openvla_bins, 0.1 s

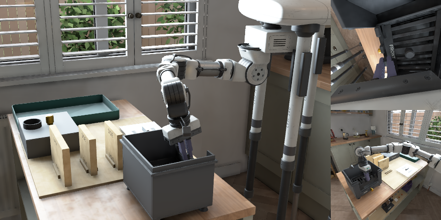R 71 148 1310, 20 89 42, -88 35 -31, 8. Base. Camera 711, 1 -94 -33

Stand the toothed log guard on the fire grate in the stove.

127 128 128 128 128 128 0 128 128 128
